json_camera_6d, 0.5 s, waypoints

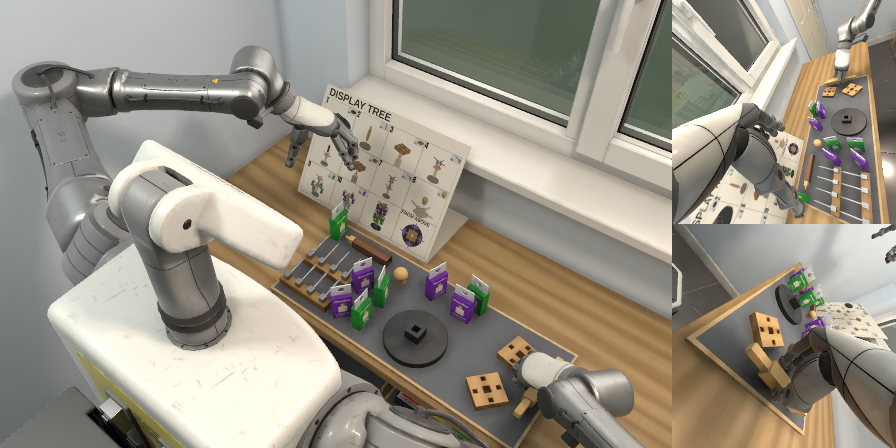R 394 321 1260, 27 42 87, -75 -47 46, 18, tips 16 33 134, 26 68 135, 7 68 135, -10 44 67. L -32 -121 1282, 5 69 72, -100 4 3, 104, tips 9 10 133, 25 -112 135, 6 -113 135, -11 -113 131. Base. Camera 1192, -5 -69 -72
{"right": {"position": [0.394, 0.321, 1.260], "rotation": [-0.602, 0.777, -0.183, -0.750, -0.472, 0.463], "gripper": 0.018, "thumb": [0.016, 0.033, 0.134], "index": [0.026, 0.068, 0.135], "middle": [0.007, 0.068, 0.135], "ring": [-0.010, 0.044, 0.067]}, "left": {"position": [-0.032, -0.121, 1.282], "rotation": [0.005, 0.719, -0.695, -0.999, 0.036, 0.030], "gripper": 0.104, "thumb": [0.009, 0.010, 0.133], "index": [0.025, -0.112, 0.135], "middle": [0.006, -0.113, 0.135], "ring": [-0.011, -0.113, 0.131]}, "base": [0.000, 0.000, 0.000]}

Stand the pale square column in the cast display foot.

{"right": {"position": [0.331, 0.238, 1.232], "rotation": [-0.896, 0.352, -0.272, -0.440, -0.794, 0.419], "gripper": 0.004, "thumb": [0.018, 0.059, 0.124], "index": [0.024, 0.055, 0.130], "middle": [0.006, 0.055, 0.129], "ring": [-0.010, 0.045, 0.062]}, "left": {"position": [-0.032, -0.121, 1.282], "rotation": [0.005, 0.719, -0.695, -0.999, 0.037, 0.030], "gripper": 0.104, "thumb": [0.009, 0.010, 0.133], "index": [0.025, -0.112, 0.135], "middle": [0.006, -0.113, 0.135], "ring": [-0.011, -0.113, 0.131]}, "base": [0.000, 0.001, 0.000]}
